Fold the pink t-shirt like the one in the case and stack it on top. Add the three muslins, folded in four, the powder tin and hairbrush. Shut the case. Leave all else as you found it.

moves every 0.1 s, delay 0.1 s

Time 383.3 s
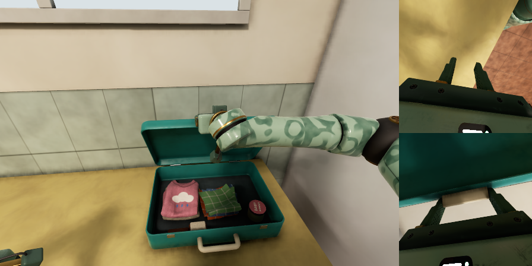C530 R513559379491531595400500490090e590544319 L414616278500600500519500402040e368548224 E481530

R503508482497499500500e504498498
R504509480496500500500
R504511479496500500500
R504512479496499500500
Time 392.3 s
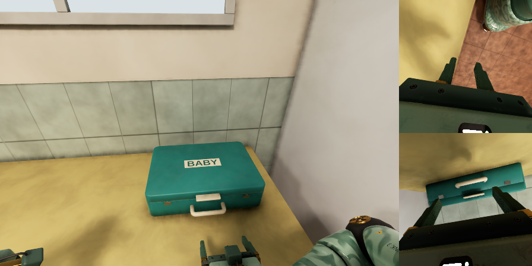C530 R519630322491551586401500490110e591592300 L414616278500600500519500402040e368548224 E481530

hold
hold
hold
hold
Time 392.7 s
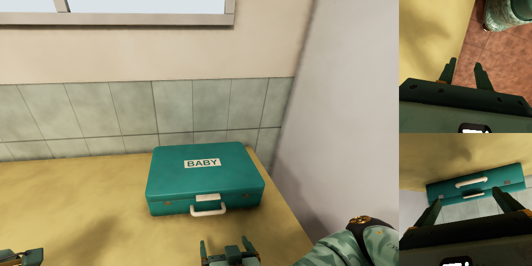C530 R519630322491551586401500490110e591592300 L414616278500600500519500402040e368548225 E481530

hold
hold
hold
hold
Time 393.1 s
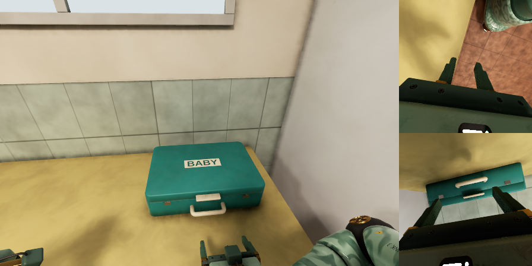C530 R519630322491551586401500490110e591592300 L414616278500600500519500402040e368548225 E481530

hold
hold
hold
hold
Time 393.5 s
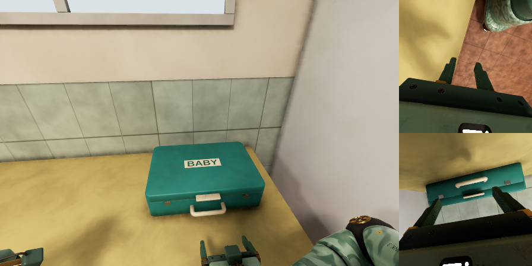C530 R519630322491550586401500490110e591592300 L414616278500600500519500402040e368548225 E481530

done
